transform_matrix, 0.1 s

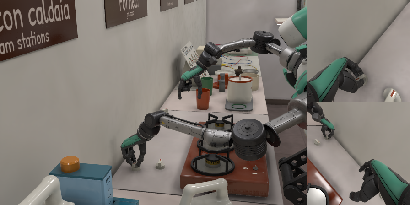R 551 -144 189, 0 1 -100, 96 27 0, 46, tips 15 5 124, 14 88 125, 6 43 74, -10 40 66, -22 39 59. L 703 204 27, 0 -1 -100, -95 32 0, 8, tips 15 -35 124, 25 -57 126, 6 -57 124, -10 -40 63, -21 -39 57. Base. Camera 327 1400 644, 23 -93 -29, -97 -23 -3
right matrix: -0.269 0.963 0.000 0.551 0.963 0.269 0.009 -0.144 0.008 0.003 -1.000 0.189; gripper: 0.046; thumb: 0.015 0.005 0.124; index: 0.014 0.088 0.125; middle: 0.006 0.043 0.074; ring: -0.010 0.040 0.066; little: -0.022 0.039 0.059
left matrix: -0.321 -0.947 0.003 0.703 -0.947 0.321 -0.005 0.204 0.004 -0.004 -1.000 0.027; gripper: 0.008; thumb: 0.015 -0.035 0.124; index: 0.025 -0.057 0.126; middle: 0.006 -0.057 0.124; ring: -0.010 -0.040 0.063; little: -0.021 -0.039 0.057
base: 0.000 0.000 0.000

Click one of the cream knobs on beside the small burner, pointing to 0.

right thumb: 0.015 0.006 0.124; index: 0.015 0.089 0.125; middle: 0.006 0.044 0.074; little: -0.022 0.040 0.059
left matrix: -0.321 -0.947 0.003 0.702 -0.947 0.321 -0.006 0.203 0.004 -0.005 -1.000 0.048; gripper: 0.000; thumb: 0.017 -0.049 0.119; index: 0.021 -0.046 0.122; middle: 0.005 -0.051 0.122; ring: -0.010 -0.040 0.061; little: -0.020 -0.039 0.055
